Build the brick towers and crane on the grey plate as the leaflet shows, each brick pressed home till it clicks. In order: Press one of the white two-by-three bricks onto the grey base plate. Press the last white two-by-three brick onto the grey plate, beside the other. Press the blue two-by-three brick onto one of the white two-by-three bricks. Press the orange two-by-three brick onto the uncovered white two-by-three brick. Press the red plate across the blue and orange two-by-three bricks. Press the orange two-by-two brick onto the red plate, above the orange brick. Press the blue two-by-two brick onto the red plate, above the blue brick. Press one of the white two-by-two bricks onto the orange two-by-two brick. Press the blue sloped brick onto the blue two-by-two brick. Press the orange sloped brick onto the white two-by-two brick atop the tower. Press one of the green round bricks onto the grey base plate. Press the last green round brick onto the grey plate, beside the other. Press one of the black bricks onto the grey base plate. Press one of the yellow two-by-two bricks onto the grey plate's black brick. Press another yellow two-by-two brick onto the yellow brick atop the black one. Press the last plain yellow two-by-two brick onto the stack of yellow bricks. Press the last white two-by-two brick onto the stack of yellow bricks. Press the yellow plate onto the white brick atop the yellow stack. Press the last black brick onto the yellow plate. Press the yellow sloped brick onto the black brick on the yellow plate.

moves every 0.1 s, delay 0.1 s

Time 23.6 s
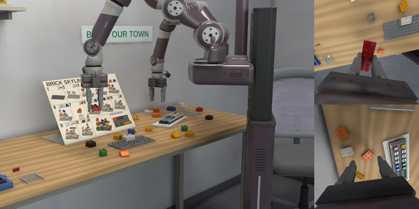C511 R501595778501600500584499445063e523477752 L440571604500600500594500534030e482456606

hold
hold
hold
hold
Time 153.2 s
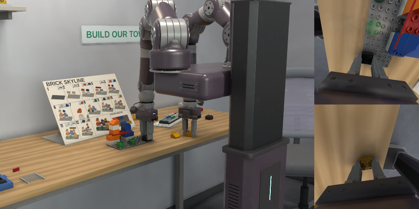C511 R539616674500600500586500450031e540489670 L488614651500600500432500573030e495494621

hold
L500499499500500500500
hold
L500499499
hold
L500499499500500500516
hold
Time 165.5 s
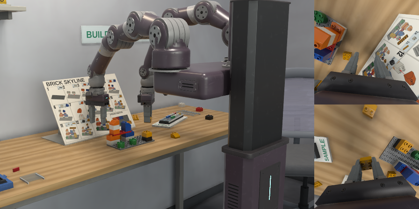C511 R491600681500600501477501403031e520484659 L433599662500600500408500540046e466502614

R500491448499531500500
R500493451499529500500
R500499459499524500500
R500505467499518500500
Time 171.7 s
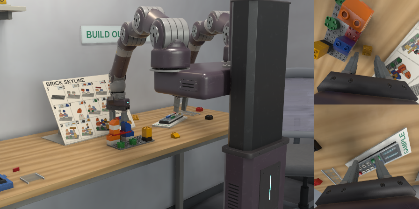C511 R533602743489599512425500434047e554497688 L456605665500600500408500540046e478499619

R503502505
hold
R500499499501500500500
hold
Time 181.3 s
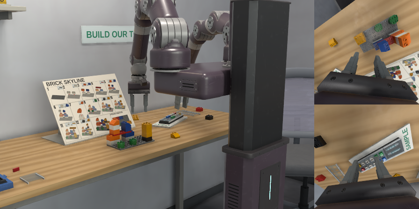C511 R534598747489599513425500434047e555496689 L480586661500600500401500490046e492475618

B522476500
B527469500
B532463500
B536459500
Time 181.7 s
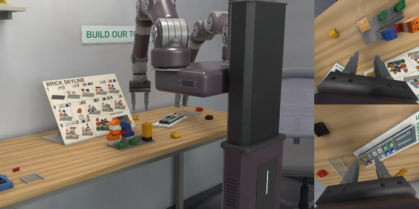C511 R535599760489599513425500434047e556497703 L480586674500600500401500490046e493475631

B539456499
B542453499
B544450500
B545448500
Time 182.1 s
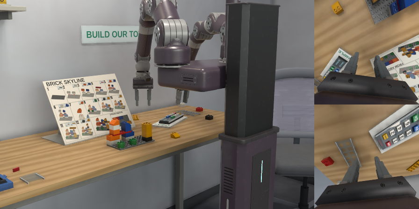C511 R538599786489599513425500434047e559496728 L483586700500600500400500490046e495475657

B545448500
B545450500
B543453500
B540456499
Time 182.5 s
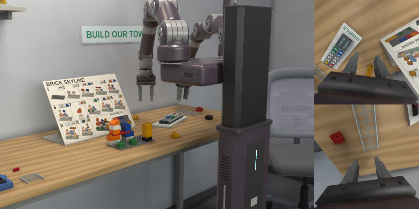C511 R541599813489599513425500434047e562496758 L486586727500600499400500490046e498475687

B535459500
B531464500
B527470500
B522476499
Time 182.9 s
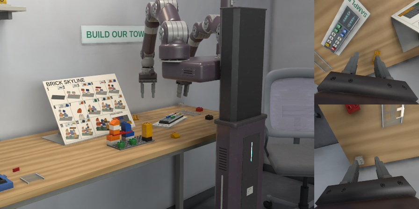C511 R543599840489599513425500434047e564496782 L488586754500600499400500490046e501474711

B515483500
B509490500
hold
hold
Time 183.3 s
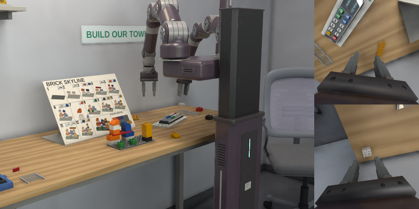C511 R544599851489599513425500434047e565495793 L489586765500600499400500490046e501474722

hold
hold
hold
R499509500 L495505501
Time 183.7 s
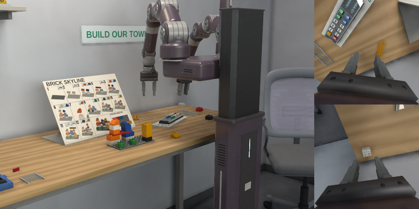C511 R544598850489599513425500434047e565496793 L489585765500600500400500490046e501475722

R499517498500499500500 L490510501
R498523498 L484516501
R498525499 L480521502
R499523498 L478524504
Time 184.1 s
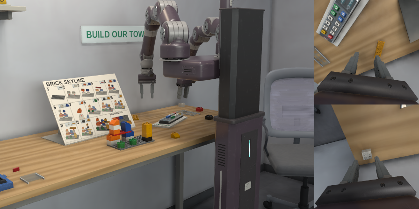C511 R544606851489599513425500434047e565503793 L485590766500600499400500490046e499479723

R500518499501499500500 L477524504
R500514499 L480521503
R500509498500500500460 L483517502
R501504498500500500460 L488512501
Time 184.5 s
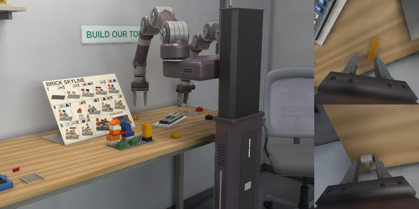C511 R544615851489599513426500433047e565513793 L476601768501600499400501490046e493491725

R501500498501500500470 L492508500
L496504500
R500500498500500500500
hold
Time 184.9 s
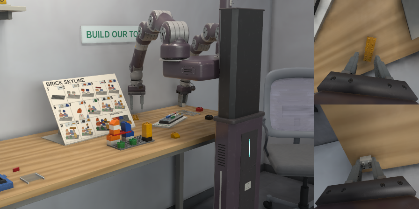C511 R544616851489598513426501433031e565514792 L472605769501600499400500490046e491497725

L500499499
L499500499
L497506497500499500500
L496512495
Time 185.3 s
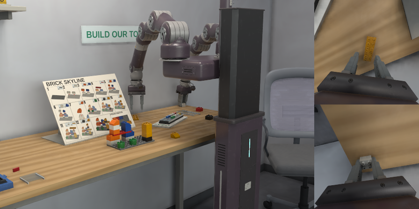C511 R544616851489599513426500433031e565514792 L472605769500600500400500490046e491497725

L496516495500499500500
L497517496501498500500
L498516497
L499514498
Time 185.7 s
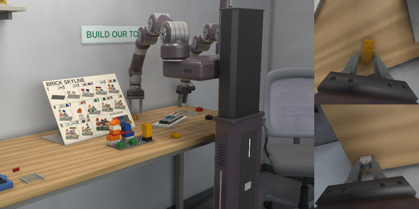C511 R544616851489599513426500433031e565514792 L470611767501600499401500489046e489503724

L500511499
L500507499
L500503499
hold
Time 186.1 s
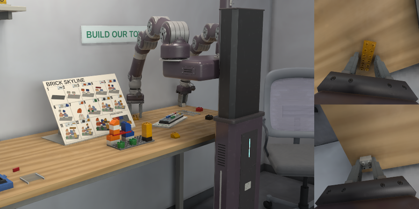C511 R544616851489599513426500433031e565514792 L470617767501600500401500488046e489508724

L500499499
L500499499500500500460
L500499499500500500460
L500499499500500500468
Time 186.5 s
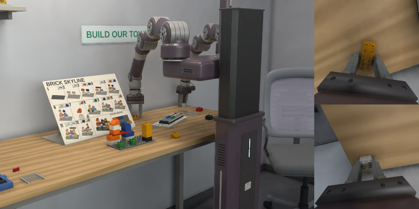C511 R544616851489599513426500433031e565514792 L470618767500600500401500488031e489509724

hold
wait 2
R500491498 L500489499
R499481497500501500500 L500478499
R495472489498502499500 L500466497
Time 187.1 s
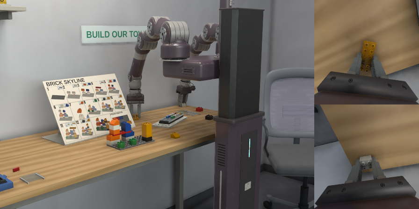C511 R544615851489599513426500433031e565512793 L470616767500600500401500488030e489507724

R490469478496504497500 L500457497
R483472466495506496500 L499449496
R478480457495506496500 L498446495
R475486453494506496500 L497445493
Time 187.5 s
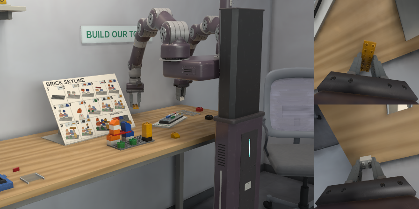C511 R539603843493599510422500438031e560497791 L470598767500600500401500488030e489490723

R474489452494507496500 L496445492
R474490452494508496500 L494446489
R474491451495508497500 L491447485
R473490452497508499500 L487449480
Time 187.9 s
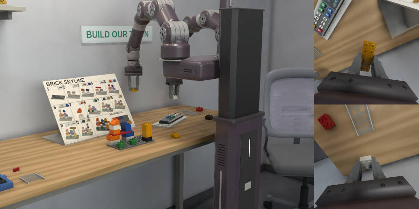C511 R528598823499600503416501446031e549486783 L468575764500600500401500488030e490470717

R473490452499508500500 L483452475
R473490453499508500500 L481455471
R473491453499508500500 L479458469
R474491453499508500500 L478461469
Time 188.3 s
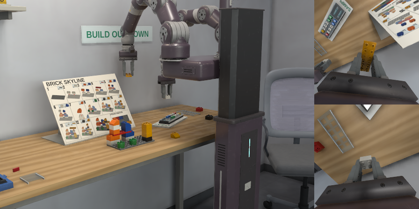C511 R515594803500600501410501457031e540479773 L461554754500600501401501488030e489454706

R473490454500508501500 L479464470
R473491454502508502500 L482469473
R474491454504508502500 L485475476
R474490455505508502500 L488481482
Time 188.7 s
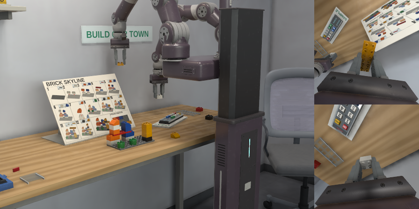C511 R505591786500600502406501467031e532473760 L453540743501600501401501488030e488444695

R473490455505507502500 L492487488
R474491456505507501500 L497493494
R476492459505506501500 L500498498
R480493465504505501500 L501499500500500501500
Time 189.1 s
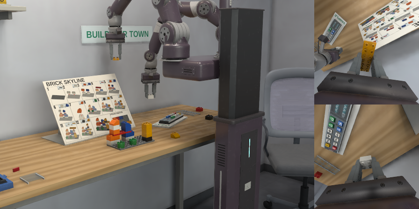C511 R491587765499599511402501479031e525470744 L448533736501600500401501488030e488441691

R484494471502504501500
R489495479501503501500
R493496486501502501500
R497498493
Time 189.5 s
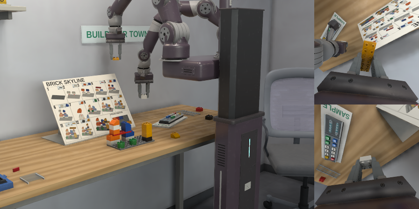C511 R483584752498599516401501485031e522470733 L448533736500600500401500488030e488441691

R500499498
hold
R501499500
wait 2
L502499500
R502500501
L502499500
